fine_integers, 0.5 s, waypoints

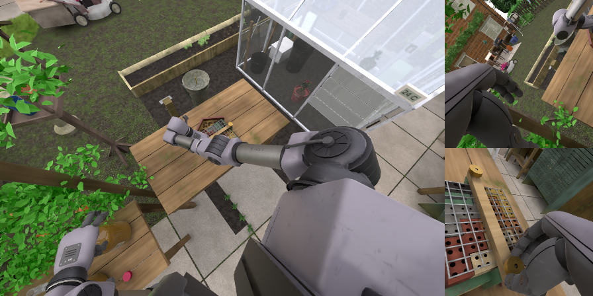R 474 -303 116, 1 0 -100, -95 -30 0, 23, tips 15 26 124, 22 65 125, 5 63 125, -12 43 56, -28 40 51. L 480 200 422, 34 -2 -94, -63 74 -24, 72, tips 15 -4 124, 24 -90 126, 5 -90 125, -11 -40 66, -27 -38 59. Base. Head -60 69. Camera 188 -48 954, 18 -31 -93, -87 -50 0
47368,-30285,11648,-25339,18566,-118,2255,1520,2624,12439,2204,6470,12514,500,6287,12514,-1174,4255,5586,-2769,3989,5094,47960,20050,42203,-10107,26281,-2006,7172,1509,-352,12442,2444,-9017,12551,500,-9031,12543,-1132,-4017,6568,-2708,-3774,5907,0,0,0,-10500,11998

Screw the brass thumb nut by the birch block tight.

47495,-30315,11736,-25341,18537,-92,3518,1499,2062,12448,2324,7286,12540,500,7240,12514,-1170,4107,5891,-2759,3842,5299,47965,20047,42203,-10107,26282,-2004,7162,1503,-381,12444,2405,-9003,12551,500,-9014,12541,-1140,-4016,6577,-2744,-3807,5899,-1,-4,0,-10491,11998
